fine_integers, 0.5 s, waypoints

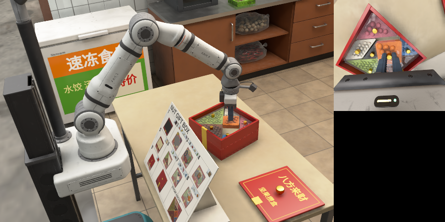R 618 -96 151, 1 -1 -100, -50 -87 0, 13. Base. Camera 42 -1162 983, 23 81 -55, 94 -33 -9
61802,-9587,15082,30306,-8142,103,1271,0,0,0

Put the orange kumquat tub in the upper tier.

61793,-9638,11525,30312,-8140,112,0,14,2,0
